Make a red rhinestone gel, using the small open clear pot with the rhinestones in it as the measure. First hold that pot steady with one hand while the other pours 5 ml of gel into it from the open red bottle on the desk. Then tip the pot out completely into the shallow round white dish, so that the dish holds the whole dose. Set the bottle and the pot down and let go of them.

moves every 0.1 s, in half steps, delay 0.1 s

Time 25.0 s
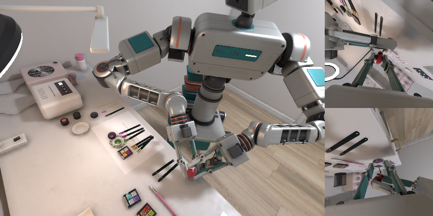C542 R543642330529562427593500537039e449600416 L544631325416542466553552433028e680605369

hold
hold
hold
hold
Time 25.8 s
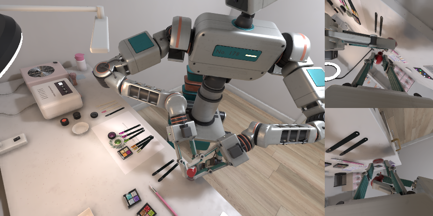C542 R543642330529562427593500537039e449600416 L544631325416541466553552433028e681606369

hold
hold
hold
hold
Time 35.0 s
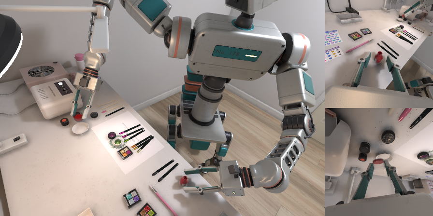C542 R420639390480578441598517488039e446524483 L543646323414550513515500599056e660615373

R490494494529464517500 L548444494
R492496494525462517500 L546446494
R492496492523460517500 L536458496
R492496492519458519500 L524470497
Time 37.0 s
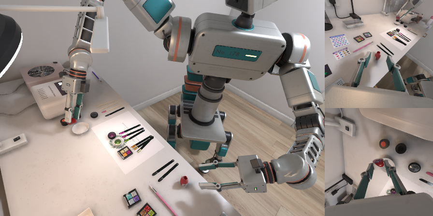C542 R416637382484588456520547586039e452511454 L554635322414550513515500599056e671611371

R504504492493460528500
R506502492493460530500
R506502494491462530500
R508504494489464531500
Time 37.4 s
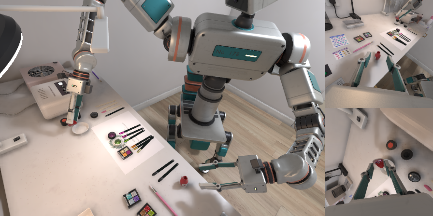C542 R417638381482584449492551586039e450513457 L554635322414550513515500599056e671611371

R508506496487466531500
R508506498484468533500
R510506500480470533500
R510506500478472535500
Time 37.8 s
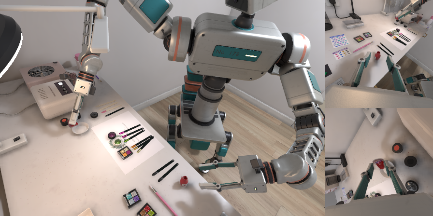C542 R418639380478576438466553578039e448517461 L554635322414550513515500599056e671611371

R510506502476474537500
R510504502474476537500e475542515
R510504504472480537500
R510500504470482537500
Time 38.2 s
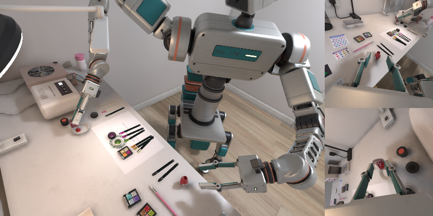C542 R420640380474561426444553564039e444523465 L554635322414550513515500599056e671611371

R510502506468484537500
R510502506468486535500
R510502506470490533500
R508502506473492527500
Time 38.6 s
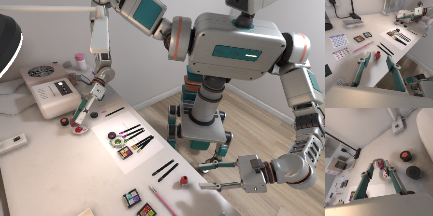C542 R421640381471542414429550549039e439532468 L554635322414550513515500599056e671611371

R506500504479494521500
R504500502485496513500
hold
hold
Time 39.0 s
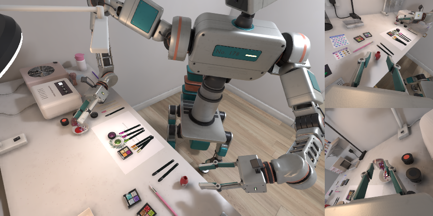C542 R422640382470528409421547541039e436542469 L554635322414550513515500599056e671611371

R500500500500500502500
R500500500500500502500
R500498502498500504500
R502494502496500504500
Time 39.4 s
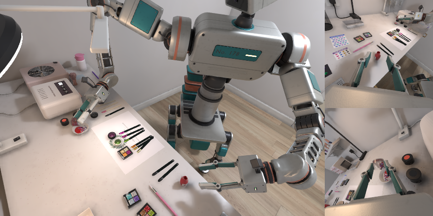C542 R422640382469527409421546540039e436543469 L554635322414550513515500599056e671611371

R502490502494500506500
R504486502490498510500
R504484504489498512500
R504484504487498511500
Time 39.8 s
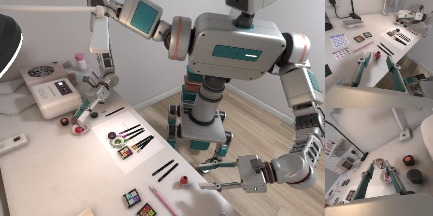C542 R423638383469522408419545538039e435544469 L554635322414550513515500599056e671611371

R502484504487498511500
R502484502490498510500
R502488502492500508500
R502492502494500506500
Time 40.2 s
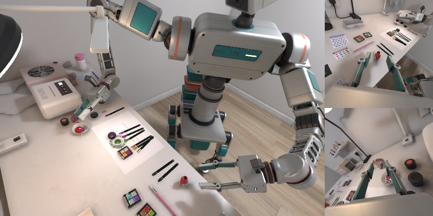C542 R423636383469515406416542534039e435546469 L554635322414550513515500599056e671611371

hold
R500498500
hold
hold
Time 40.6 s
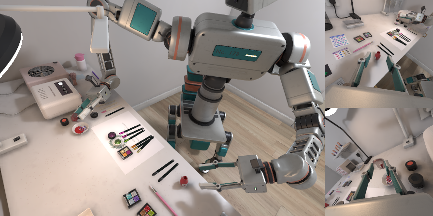C542 R423635383468512406415541534039e434547469 L554635322414550513515500599056e671611371

hold
hold
hold
hold
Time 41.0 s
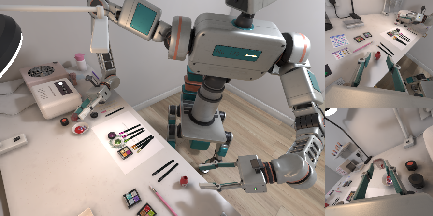C542 R423635383468512406415541534039e434547469 L554635322414550513515500599056e671611371

hold
hold
hold
hold
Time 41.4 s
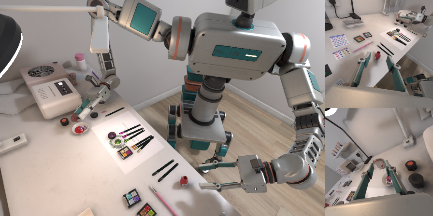C542 R423635383468512406415541534039e434547469 L554635322414550513515500599056e671611371

hold
hold
hold
hold
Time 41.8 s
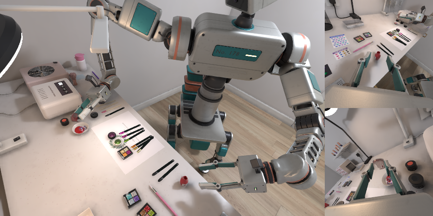C542 R423635383468512406415541534039e434547469 L554635322414550513515500599056e671611371

hold
R498500498504500496500
R496502498510502490500
R492502494521504479500
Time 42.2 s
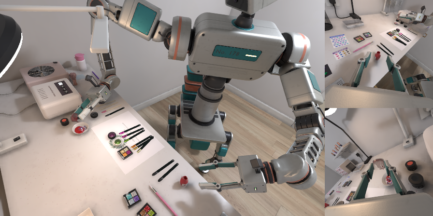C542 R423635383468513406416541534039e434547469 L554635322414550513515500599056e671611371

R490504492529506469500
R488506489538508460500
R488508489544512452500
R488508491546516448500
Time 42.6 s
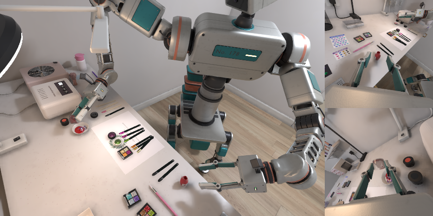C542 R421636382469533411425549544039e437537469 L554635322414550513515500599056e671611371

R488508491547522446500
R488506495543526446500e544420466
R488506495541532446500
R488504499535538446500
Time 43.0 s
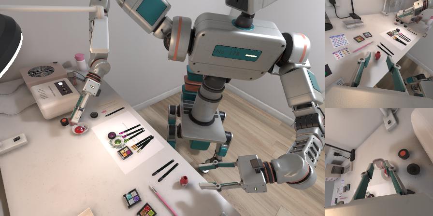C542 R419637380474563427448555565039e444522466 L554635322414550513515500599056e671611371

R488502501530542447500
R490500506524548449500
R492498506520552453500
R494498508514556455500
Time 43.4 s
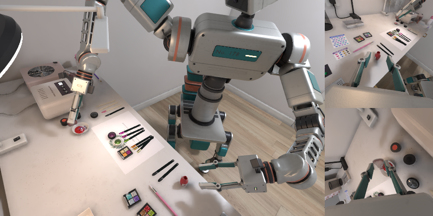C542 R417637381480581445483553583039e449515460 L554635322414550513515500599056e671611370

R494498510510558456500
R495500514504560460500
R495500516500562462500
R499502514498564464500
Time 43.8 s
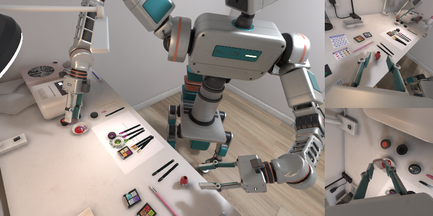C542 R416637382484588455524547585039e452512455 L554635322414550513515500599056e671611370

R499502516496566466500
R499502516494564468500
R503502516492564468500
R505502516487564469500
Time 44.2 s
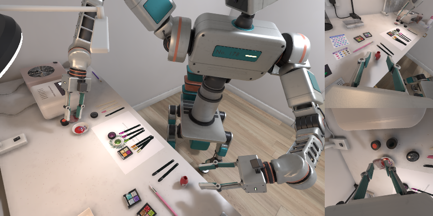C542 R416637385485590459561541568039e453510452 L554635322414550513515500599056e671611370

R507502516483564469500
R510502510479564471500
R514504501475560471500
R517506477473554473500
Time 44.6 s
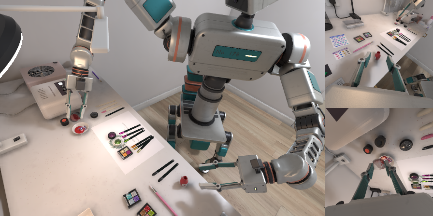C542 R417638387485588455587533536039e453510456 L554635322414550513515500599056e671611370

R522508451469548473500
R528510419465540472500
R533510395461534474500
R534510381457528476500
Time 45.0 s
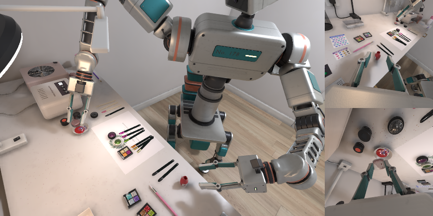C542 R421639379485582444597522506039e448517463 L554635322414550513515500599056e671611370

R534510375457526476500e437630529
R531516383459524478500e443640519 Le498508504
R529522397463522480500
R524530421473516487500
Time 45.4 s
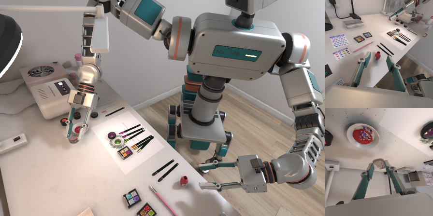C542 R426641359486569429599507487039e438536467 L554635322414550513515500599056e671611371

R517534445480510491500
R511534469488506495500
R505532486
R502526494
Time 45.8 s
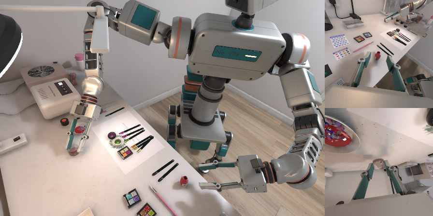C542 R429647350485562423598500481039e433553467 L554635322414550513515500599056e671612371

R500516500
hold
hold
hold
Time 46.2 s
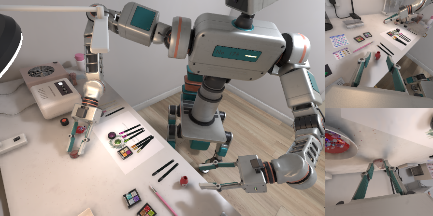C542 R429649350485561422598500480039e432557467 L554635322414550513515500599056e671612371

R500502500
R500502500502500500527
hold
R500500500
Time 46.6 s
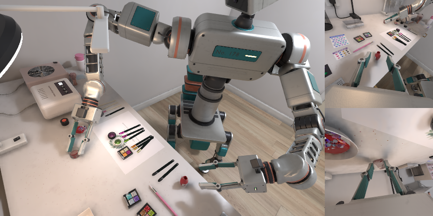C542 R429650350485562423598500480042e432557466 L554635322414550513515500599056e671612371

hold
hold
hold
hold
